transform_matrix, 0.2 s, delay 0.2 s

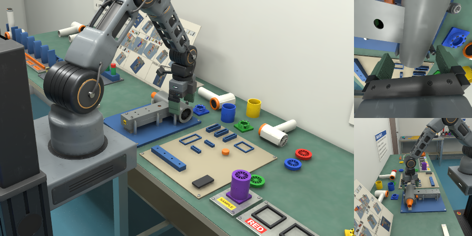R 527 55 73, 4 0 -100, 97 25 4, 94. Base. Camera -520 -899 787, 64 60 -48, 70 -72 4
matrix: -0.252 0.967 0.036 0.527 0.968 0.252 0.004 0.055 -0.006 0.036 -0.999 0.073; gripper: 0.094
base: 0.000 0.000 0.000

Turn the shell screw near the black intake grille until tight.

matrix: -0.244 0.970 0.019 0.534 0.970 0.244 -0.001 0.050 -0.005 0.018 -1.000 0.073; gripper: 0.093
base: 0.000 0.000 -0.001
